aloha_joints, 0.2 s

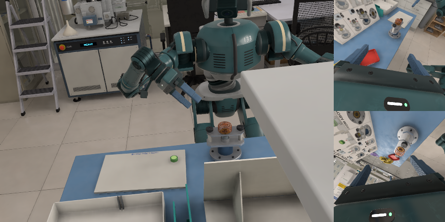R joints 73 49 -36 86 -79 90 100, 543 -235 230, 31 67 -68, -80 -20 -56, 110. L joints 41 47 -5 110 -78 85 -29, 463 206 205, 32 -83 -46, -94 -34 -4, 110. Torso joints 315. Camera 1476 -318 719, -88 0 -48, 6 99 -10
[0.718, 0.818, -0.083, 1.914, -1.366, 1.481, -0.504, 1.00, 1.282, 0.859, -0.627, 1.497, -1.380, 1.568, 1.750, 1.00, 0.315]

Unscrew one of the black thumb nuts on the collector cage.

[0.723, 0.819, -0.083, 1.913, -1.364, 1.483, -0.501, 1.00, 1.439, 0.696, -0.844, 1.371, -1.383, 1.648, 1.950, 1.00, 0.313]
